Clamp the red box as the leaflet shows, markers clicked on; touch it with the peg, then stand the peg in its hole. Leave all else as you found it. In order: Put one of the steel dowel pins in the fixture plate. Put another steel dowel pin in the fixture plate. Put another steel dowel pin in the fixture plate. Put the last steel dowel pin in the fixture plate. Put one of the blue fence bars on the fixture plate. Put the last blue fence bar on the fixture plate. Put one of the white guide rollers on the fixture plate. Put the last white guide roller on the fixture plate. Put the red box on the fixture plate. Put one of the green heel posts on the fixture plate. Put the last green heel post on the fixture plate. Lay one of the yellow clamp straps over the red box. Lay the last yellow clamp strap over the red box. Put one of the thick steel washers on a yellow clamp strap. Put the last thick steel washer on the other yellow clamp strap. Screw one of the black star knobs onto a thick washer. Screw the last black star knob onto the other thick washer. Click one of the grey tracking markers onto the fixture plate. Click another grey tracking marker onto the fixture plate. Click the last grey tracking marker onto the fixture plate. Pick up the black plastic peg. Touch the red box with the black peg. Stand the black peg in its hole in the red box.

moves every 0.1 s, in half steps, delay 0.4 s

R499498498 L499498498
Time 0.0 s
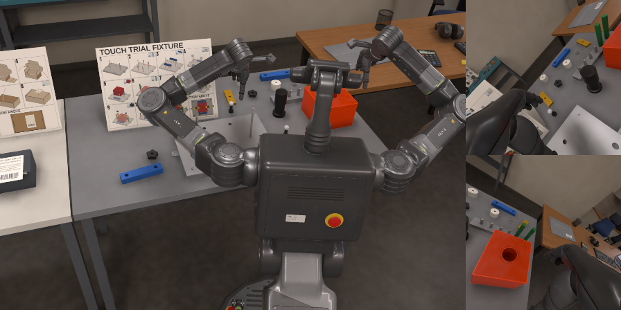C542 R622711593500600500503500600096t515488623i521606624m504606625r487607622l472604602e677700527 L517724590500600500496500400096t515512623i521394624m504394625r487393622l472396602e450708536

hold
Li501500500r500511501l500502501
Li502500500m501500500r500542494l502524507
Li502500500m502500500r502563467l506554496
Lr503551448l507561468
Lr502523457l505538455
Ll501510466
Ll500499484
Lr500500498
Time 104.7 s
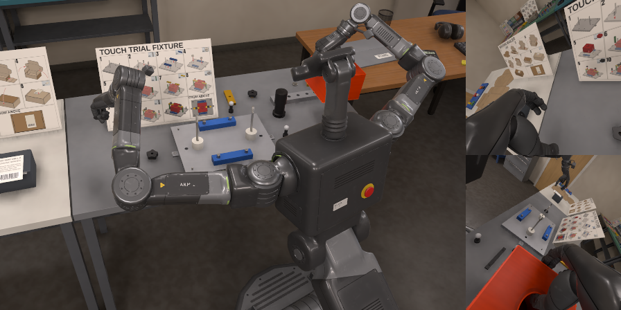C542 R592711609499600499405499469044t515517625i523576625m506575625r490542556l478542551e672700582 L417718528500600500586500448061t515491625i524415625m506416626r490459566l478460559e447706445

R389464457500554496500e457454506
R379486453500560496500e455452502
R376494452498560496500e446448502
R375496455499562498500e432440499
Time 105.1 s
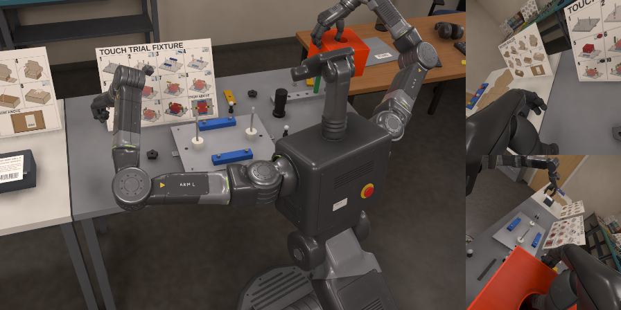C542 R585686607499600499402499482044t515517625i524575625m506575625r490543556l478542551e660686586 L417718528500600500586500448061t515491625i524415625m506416626r490459566l478460559e446706446

R374496453501562497500e417432495
R374498453501564497500e403428488
R376498452499562498500e390426479
R377498454499562498500e378428466
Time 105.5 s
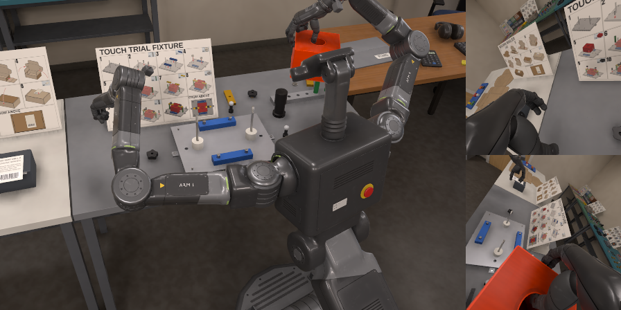C542 R560684598501600498403501523044t515517625i524575625m506575625r490543556l478542551e650676586 L417718528500600500586500448061t515491625i524415625m506416626r490459566l478460559e446706446

R377496454499562498500e363430453
R378494456499562498500e353440440
R378496456499564498500e343454427 L504496498
R380502455499562498500e338474416
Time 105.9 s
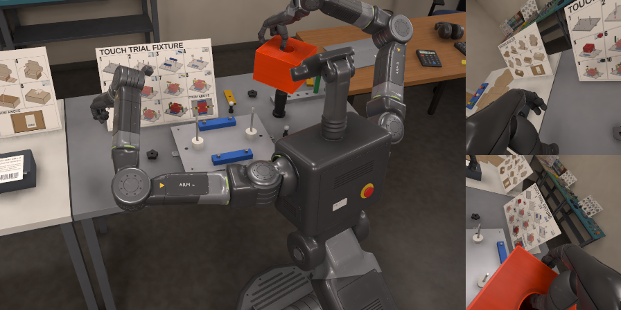C542 R535685589501600497421503562044t515517625i523575625m506575625r490543556l478542551e628662583 L417718528500600500586500448061t515491625i524415625m506416626r490459566l478460559e446706446

R400528461499552498500e362498430
R433568473499536498500e405518463
R468606488497520499500t501535489r500501500e451530502
R493624499498508501500e477532523
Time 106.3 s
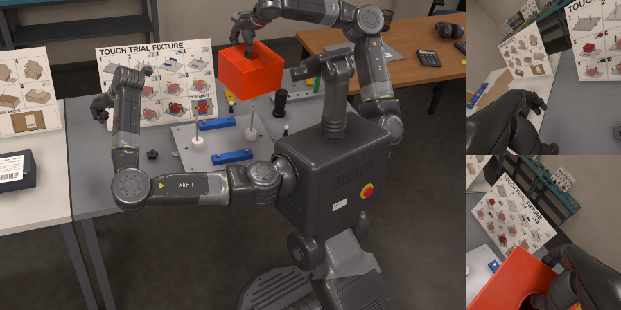C542 R509685580501600497454503589044t515517625i524575625m506575625r490543556l478542551e598652569 L417718527500600500586500448061t515491625i524415625m506416626r490459566l478460559e446706446

R503630501e485536531
R504628498e485540531
R503616497e481540526
R503594497e482534519
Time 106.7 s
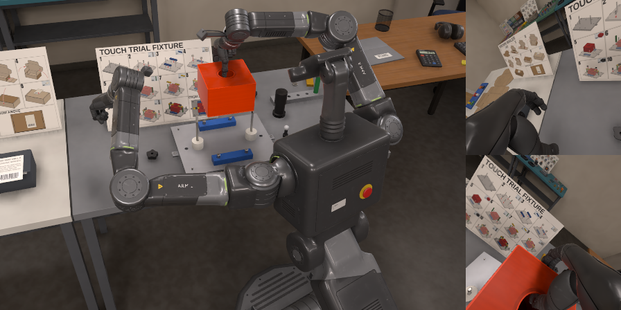C542 R499704577501600497471504596044t515517625i523575625m506575625r490543556l478542551e586656567 L417718528500600500586500448061t515491625i524415625m506416626r490459566l478460559e446706446

R504560498e487522510
R505524498
hold
R504492498
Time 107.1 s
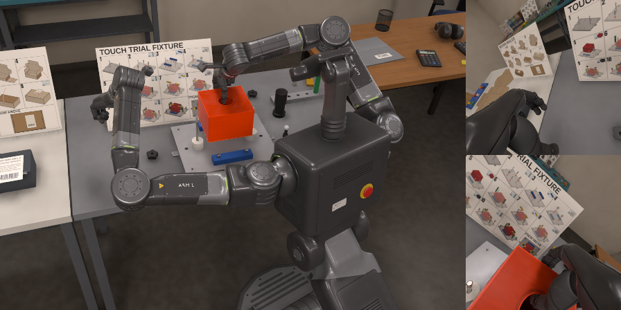C542 R499728577501600497471503596044t514517625i523575625m506575625r490543556l478542551e583664572 L417718527500600500586500448061t515491625i524415625m506416626r490459566l478460559e446706446

R504494498497500499500
hold
hold
R504494500497500499500
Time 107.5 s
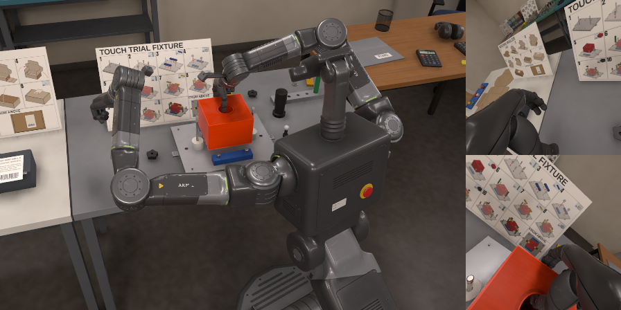C542 R499732576501600497471503596044t514517625i523575625m506575625r490543556l478542551e583665572 L417718527500600500586500448061t515491625i524415625m506416626r490459566l478460559e446706446

hold
R504492500
hold
hold
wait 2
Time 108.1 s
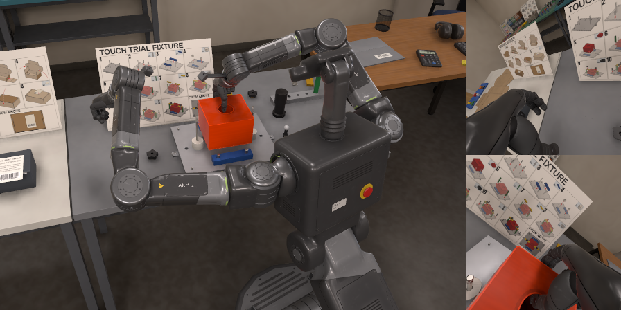C542 R500732577501600496471504596044t514517625i523575625m506575625r490543556l478542551e583665573 L417718527500600500586500448061t515491625i524415625m506416626r490459566l478460559e446706446

R502496499
R502498499497500499500
R502502499
R502504499i499483497m499484496
R504506498
R504506500
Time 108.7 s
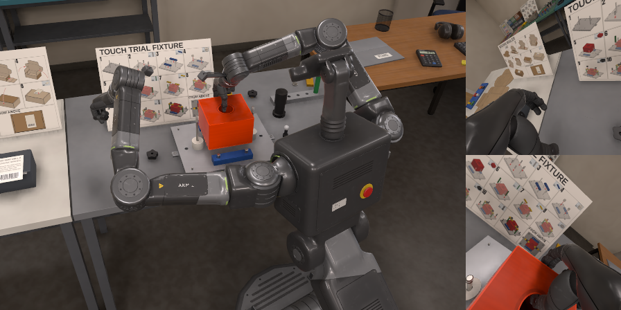C542 R499732577501600496471504596044t514517625i523575625m506575625r490543556l478542551e582665573 L417718527500600500586500448061t515491625i524415625m506416626r490459566l478460559e446706446

R504506500
R504506500
R504508498
R504508498
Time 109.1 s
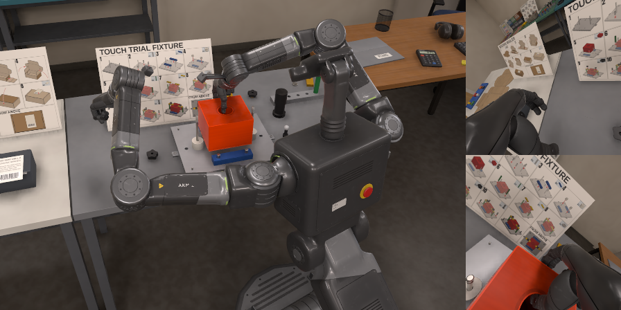C542 R499735576502600496471504596044t514517625i524575626m506576625r490543556l478542551e582666573 L417718528500600500586500448061t515491625i524415625m506416626r490459566l478460559e446706446

R502506499
R502506499
R502506499
R504506498
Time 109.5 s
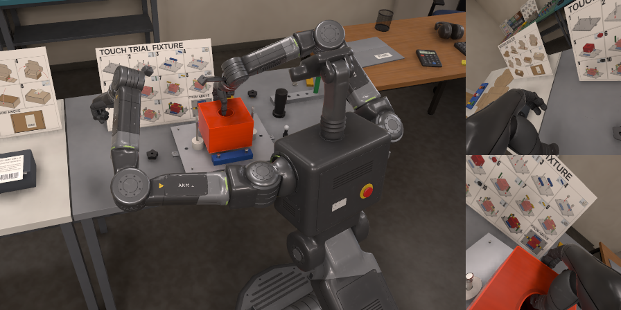C542 R499737577502600496471504596044t514517625i524575626m506576625r490543556l478542551e581667574 L417718528500600500586500448061t515491625i524415625m506416626r490459566l478460559e446706446

R504506498
R504506498
R504506498
R504506498
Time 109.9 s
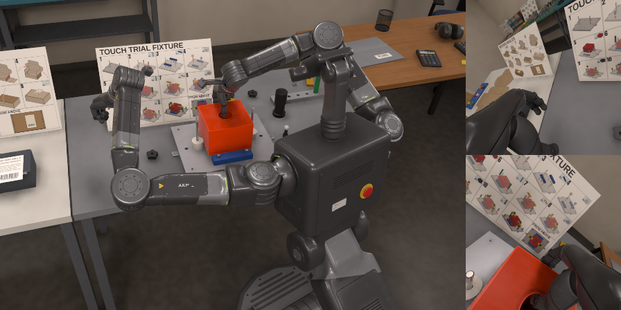C542 R499740577502600496471504596044t514517625i524575626m506576625r490543556l478542551e581668574 L417718527500600500586500448061t515491625i524415625m506416626r490459566l478460559e446706446

R504504500
hold
hold
hold
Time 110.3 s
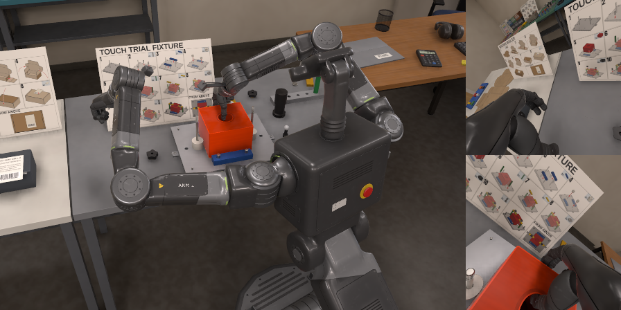C542 R499742576502600496471504596044t514517625i524575626m506576625r490543556l478542551e580669574 L417718527500600500586500448061t515491625i524415625m506416626r490459566l478460559e446706446

R502498499500500500500t502526494i499488498m500488498
Rt500508499i500496499m500496499
Rt500499500i500501500m500501500
Rt500499500i500501500m500501500
R504496498t500499500i500502500m500502500
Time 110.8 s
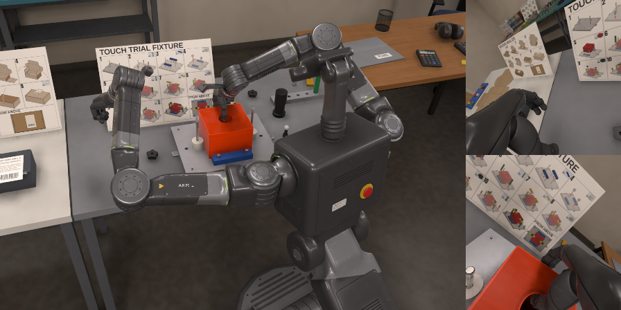C542 R499743577501600496471504596044t514517625i524575626m506576626r490543556l478542551e580669575 L417718527500600500586500448061t515491625i524415625m506416626r490459566l478460559e446706446

R504492498t500499500i500502500m500502500
R504472498t500494499i500506500m500506500r500499502l500499501e504488494
R508450503t501493500i500508500m500509500r500498503l500499503e515478494
R528438518500496500500t501495500i500505500m500506500r500498507l501498506e539472505
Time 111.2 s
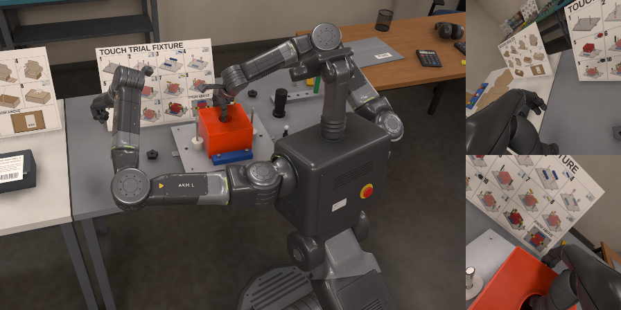C542 R499743577502600496471504596049t514514625i524577626m506578626r490543556l478542551e580669575 L417718528500600500586500448061t515491625i524415625m506416626r490459566l478460559e446706446

R555446539500492500500t501499500m500501500r500500505l501499504e567476523
R584464561501488502500r500499503e599484542
R603484575501484502500t500501500r500500502l500500502e618496551
R612494580500482500500t500501500r500500502e628506548
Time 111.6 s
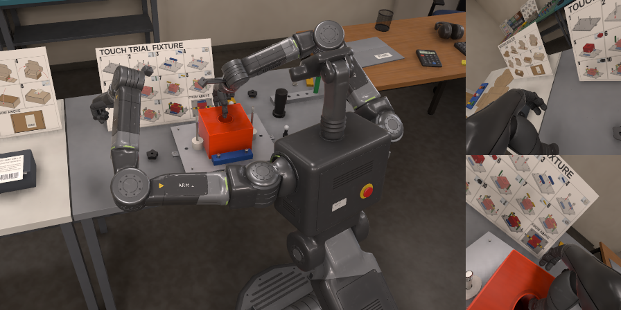C542 R501735578502600496470504595063t515508625i524585626m506586626r490541559l478541554e584666574 L417718527500600500586500448061t515491625i524415625m506416626r490459566l478460559e446706446

R612494580500482500500r500500502e627516540
R612496580500484500500r500500502l500500502e632524531
R612494580501484502500e632532523
R612494580501484502500r500499501e628538513
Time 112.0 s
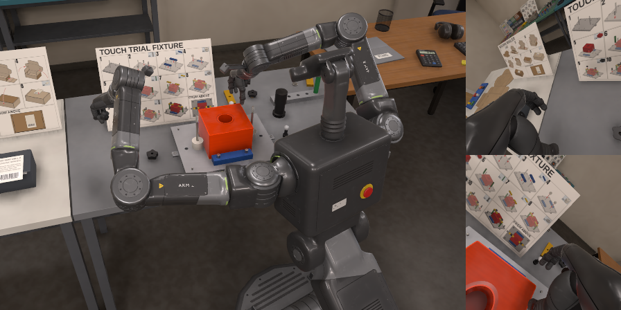C542 R520731591501600497460503592061t515509625i524585626m506584626r490541564l478540557e606664583 L417718528500600500586500448061t515491625i524415625m506416626r490459566l478460559e446706446

R610494581503484501500r500499501l501499501e624542504
R610496581502484499500e615548498
R612496580502484499500e607552490
R612494582500482500500e600554484
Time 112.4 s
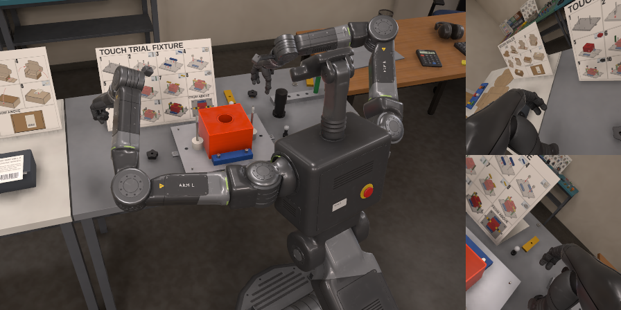C542 R539730605501600497451503587061t515509624i524585626m506584626r490541565l478540559e627668587 L417718527500600500586500448061t515491625i524415625m506416626r490459566l478460559e446706446

R612494580501482502500e588554481
R610494581501484502500e576552480
R612496580502484499500e563546479
R610496581502482499500e548538481
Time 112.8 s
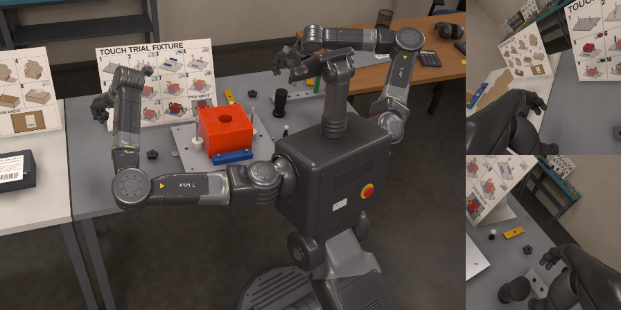C542 R561730621501600498442502581061t515509624i524585626m506584626r490540566l479539560e650677587 L417718527500600500586500448061t515491625i524415625m506416626r490459566l478460559e446706445

R606498578503482501500
R583512560503488501500
R556524539502492499500
R527520517
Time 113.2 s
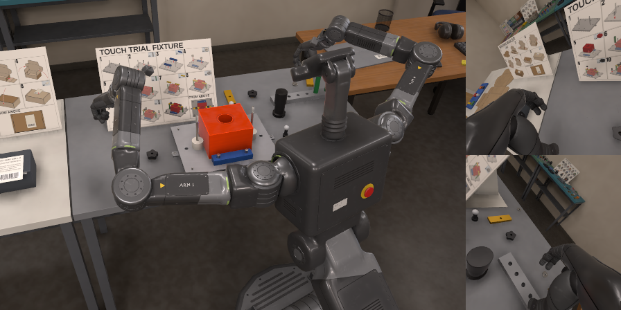C542 R585729640500600498431501573061t515509624i524585626m506584626r490540566l479539560e668690582 L417718528500600500586500448061t515491625i524415625m506416626r490459566l478460559e446706446

R509506505
hold
hold
hold
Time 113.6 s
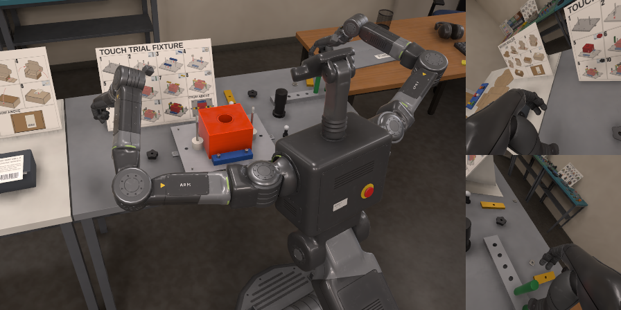C542 R598733649500600499427501568061t515509624i524585626m506584626r490540566l479539560e672695580 L417718528500600500586500448061t515491625i524415625m506416626r490459566l478460559e446706446

hold
hold
R497496499
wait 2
R501498497
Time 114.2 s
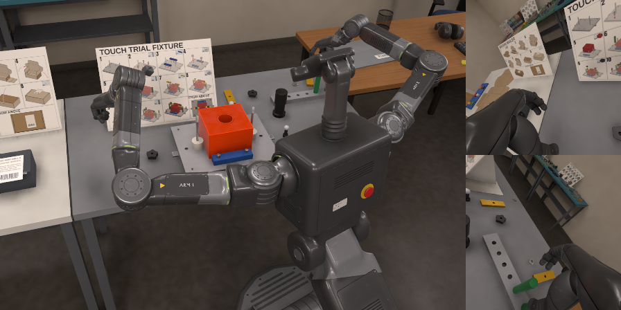C542 R598733649500600499427501568061t515509624i524585626m506584626r490540566l479539560e672695580 L417718528500600500586500448061t515491625i524415625m506416626r490459566l478460559e446706446

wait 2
R501512497t500505500i500496500m500495500
R501526497
R503536497t500505500i500496500m500494500
R503534497t500504500i500495500m500494500
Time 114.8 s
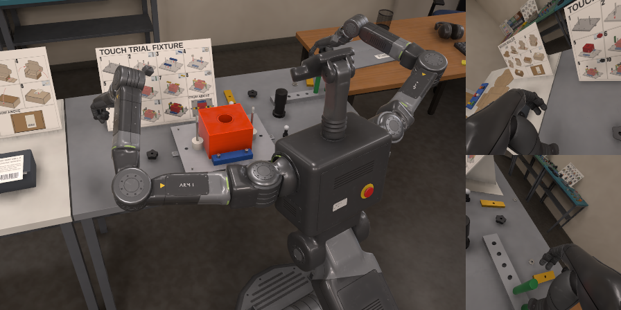C542 R598732649500600499427501568061t515509624i524585626m506584626r490540566l479539560e672695580 L417718528500600500586500448061t515491625i524415625m506416626r490459566l478460559e446706446

R503528497t500504500i500495500m500494500
R501518497t500504500i500495500m500494500
R499508498t500504500i500494500m500494500
Rt500504500i500494500m500494500
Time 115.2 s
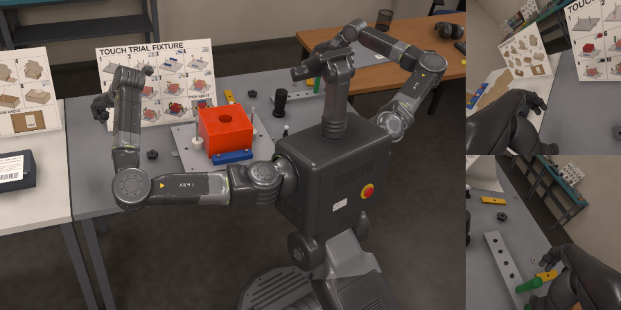C542 R598738649500600499427501568051t515514625i524580626m506578626r490540566l479539560e673696580 L417718528500600500586500448061t515491625i524415625m506416626r490459566l478460559e446706446

Rt500504500i500494500m500494500
Rt500504500i500494500m500494500
Rt500505500i500494500m500494500
Rt500505500i500494500m500494500
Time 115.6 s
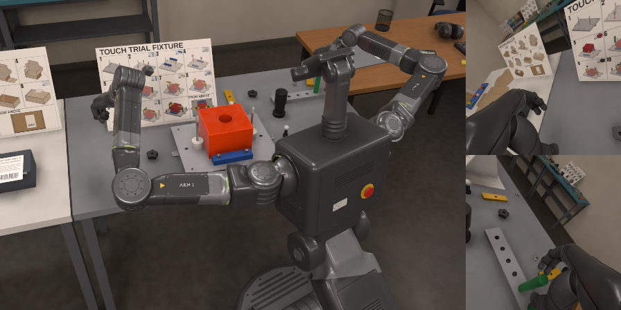C542 R598742648500600499427501568037t515519625i524572626m506570626r490540566l479539560e673698580 L417718528500600500586500448061t515491625i524415625m506416626r490459566l478460559e446706446

Rt500505500i500494500m500494500
Rt500505500i500493500m500494500
Rt499505500i500493500m500494500
Rt499506499i499493499m500496499
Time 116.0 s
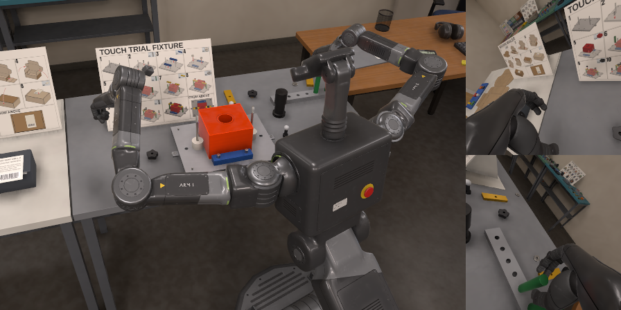C542 R598741648500600499427501568024t515525625i524565626m506562626r490540566l479539560e673698580 L417718528500600500586500448061t515491625i524415625m506416626r490459566l478460559e446706446

Rt499500500i499493500m500499499
Rt500505499i499497499m500496498
Rt501511497i499496498m500494497r500500498l500500498
Rt502514497m500494498r500500497l501500497
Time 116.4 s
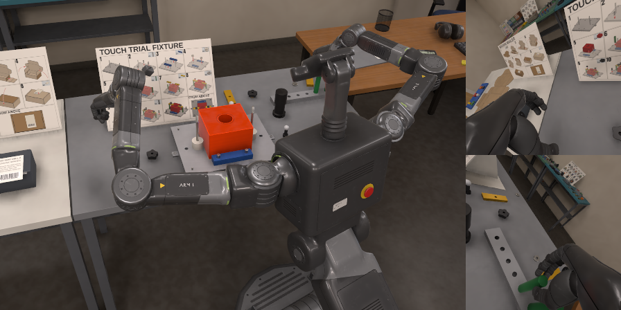C542 R598741648500600499427500568014t515528625i524557626m506557627r490540566l479539560e673698580 L417718528500600500586500448061t515491625i524415625m506416626r490459566l478460559e446706446

Ri499496498r500500497
Rt501512497i499495498r500500497l501501497
Rt501511497m499493497r500500497
Rr500500497l500500498
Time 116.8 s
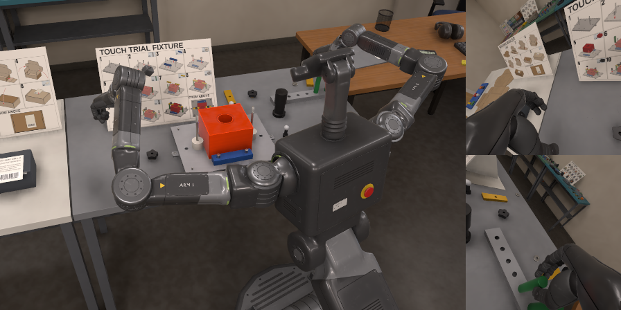C542 R598742648500600499427501568013t515529625i524556626m506556626r490540565l479539558e673698580 L417718528500600500586500448061t515491625i524415625m506416626r490459566l478460559e446706446

Rr500500497l500500498
R501486497
R501464497t500511497m500494497r500501497l500501498e497486499
R502438499e495476498
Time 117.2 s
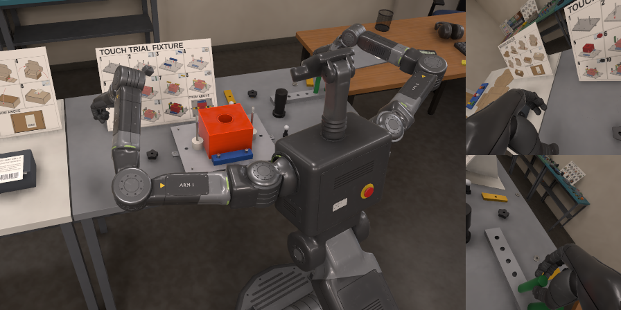C542 R598741648500600499427501568012t515529625i524557626m506556626r490540561l479540555e673698580 L417718528500600500586500448061t515491625i524415625m506416626r490459566l478460559e446706446

R501418497
R501402497t500512497i499494498r500501499l500501498
R499380498t500513496m500493497
R499366498t501515496i498493498m500492497e469448505
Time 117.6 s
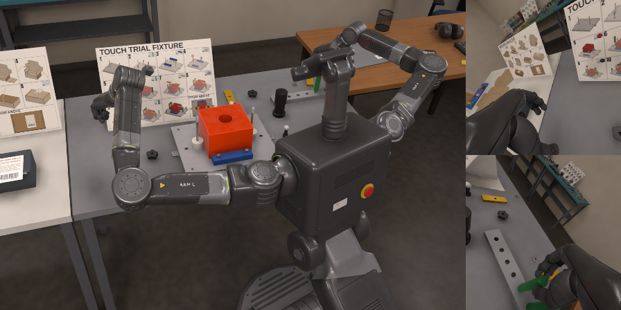C542 R598736649500600499427500568012t516529625i524557626m506556626r490540558l479540553e673695580 L417718528500600500586500448061t515491625i524415625m506416626r490459566l478460559e446706445

R498358496r499501499e464440503
R479376481502498499500e461442502
R446410456500496500500m499492496r500501499e463452501
R416446434500494500500e468462501
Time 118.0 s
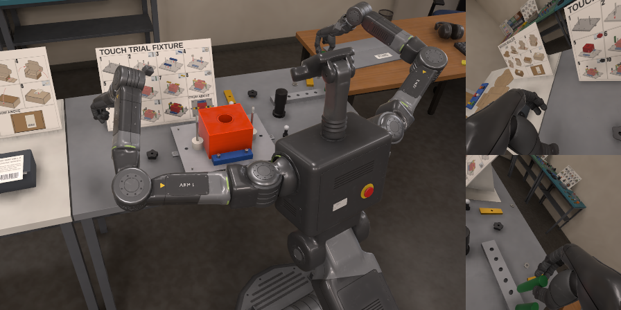C542 R598714649500600499427500568012t515529625i524557626m506557626r490541557l478541551e669688581 L417718528500600500586500448061t515491625i524415625m506416626r490459566l478460559e446706446

R398474423500494500500e468464501
R394492418500494500500e466468502
R393500416500494500500e460470504
R393498416501494502500e452468506
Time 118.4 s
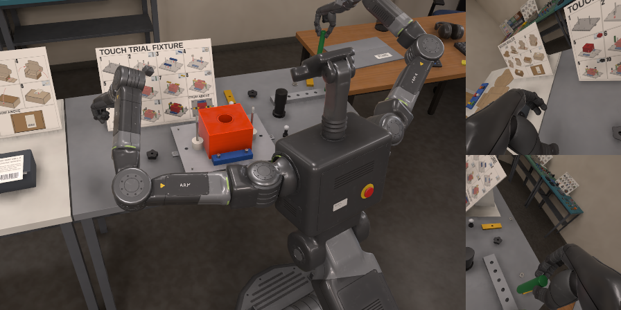C542 R588695641500600500425500566012t516529625i524557626m506556626r490542556l478541551e662678581 L417718528500600500586500448061t515491625i524415625m506416626r490459566l478460559e446706446

R391498417501494502500e444462503
R393498416500492500500e435462502
R393498416500492500500e428462501
R393496416498494501500e422462497
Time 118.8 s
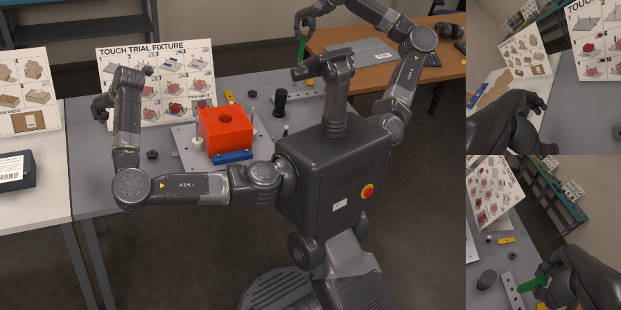C542 R566694625500600500423500563012t516529625i524557626m506556626r490542556l478541551e654672582 L417718528500600500586500448061t515491625i524415625m506416626r490459566l478460559e446706446

R391498417499494503500e416462493
R394498418501494502500e412464489
R394496418501492502500e408468484
R396496417e403472479
